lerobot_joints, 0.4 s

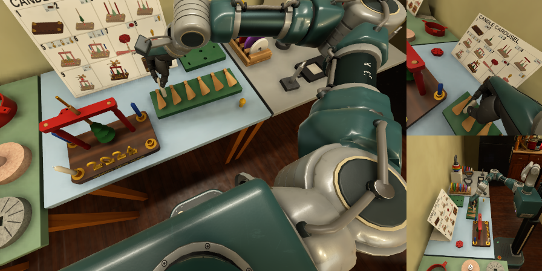R joints 90 53 -87 123 70 -60 56, 485 -46 950, -9 18 -98, 92 39 -1, 2, tips 15 35 124, 15 61 125, 7 44 70, -10 41 63, -22 40 57. Torso joints 627. Base. Camera 108 -28 1325, 38 -16 -91, -40 -92 0
{"j1.pos": 89.6, "j2.pos": 53.3, "j3.pos": -87.1, "j4.pos": 122.7, "j5.pos": 69.8, "j6.pos": -60.4, "j7.pos": 55.7, "grip.pos": 2, "thumb_x.pos": 15.2, "thumb_y.pos": 34.9, "thumb_z.pos": 124.3, "index_x.pos": 15.5, "index_y.pos": 60.7, "index_z.pos": 125.4, "middle_x.pos": 6.6, "middle_y.pos": 43.8, "middle_z.pos": 70.4, "ring_x.pos": -9.6, "ring_y.pos": 41.0, "ring_z.pos": 62.7, "little_x.pos": -21.6, "little_y.pos": 40.0, "little_z.pos": 56.7, "t1.pos": 627.0, "forward.pos": 0.0, "left.pos": 0.0, "turn_left.pos": 0.0}

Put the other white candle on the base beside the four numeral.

{"j1.pos": 89.3, "j2.pos": 47.1, "j3.pos": -86.7, "j4.pos": 133.7, "j5.pos": 69.4, "j6.pos": -61.0, "j7.pos": 57.4, "grip.pos": 0, "thumb_x.pos": 15.4, "thumb_y.pos": 37.8, "thumb_z.pos": 123.6, "index_x.pos": 16.0, "index_y.pos": 58.0, "index_z.pos": 124.5, "middle_x.pos": 6.6, "middle_y.pos": 43.1, "middle_z.pos": 70.5, "ring_x.pos": -9.6, "ring_y.pos": 41.1, "ring_z.pos": 62.7, "little_x.pos": -21.4, "little_y.pos": 40.0, "little_z.pos": 56.7, "t1.pos": 627.7, "forward.pos": -0.1, "left.pos": 0.0, "turn_left.pos": 0.0}
